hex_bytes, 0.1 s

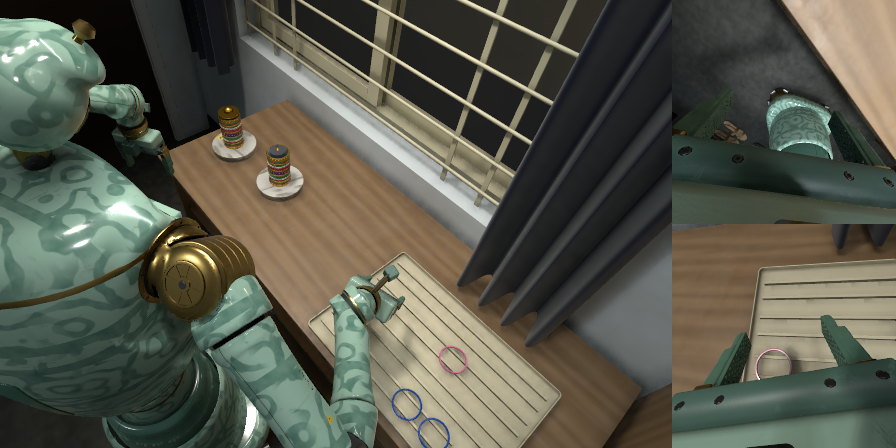R 154 858 488, 43 68 59, 81 0 -59, 81. L -471 815 833, 0 100 1, 97 0 -26, 110. Base. Camera 980, 4 78 62, 100 -5 0

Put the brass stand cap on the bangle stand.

78B92B7CE74D7FB8A3437800800800800800800000800800800
